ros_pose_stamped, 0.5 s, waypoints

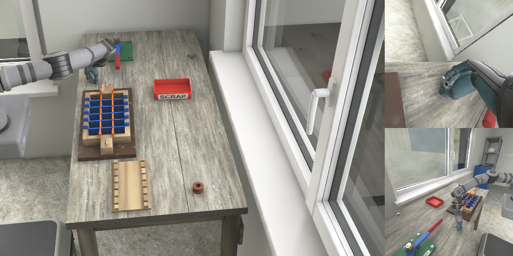R 393 417 12, 0 0 -100, -57 82 0, 20, tips 12 22 104, 20 55 106, 6 55 105. Base. Camera 545 -1471 1151, 11 79 -60, 99 -14 1
pose: {position: {x: 0.3932, y: 0.4171, z: 0.0123}, orientation: {x: -0.299, y: 0.954, z: -0.001, w: 0.000}}
gripper: {position: 0.0199}
thumb: {thumb_x: 0.0124, thumb_y: 0.0223, thumb_z: 0.1043}
index: {index_x: 0.0199, index_y: 0.0547, index_z: 0.1055}
middle: {middle_x: 0.0055, middle_y: 0.0550, middle_z: 0.1052}
base: {forward: 0.0000, left: 0.0000, turn_left: 0.000}

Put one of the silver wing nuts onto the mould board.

pose: {position: {x: 0.3935, y: 0.4168, z: 0.0114}, orientation: {x: -0.299, y: 0.954, z: -0.002, w: 0.001}}
gripper: {position: 0.0000}
thumb: {thumb_x: 0.0135, thumb_y: 0.0317, thumb_z: 0.1026}
index: {index_x: 0.0195, index_y: 0.0487, index_z: 0.1043}
middle: {middle_x: 0.0051, middle_y: 0.0489, middle_z: 0.1041}
base: {forward: 0.0001, left: 0.0001, turn_left: 0.000}
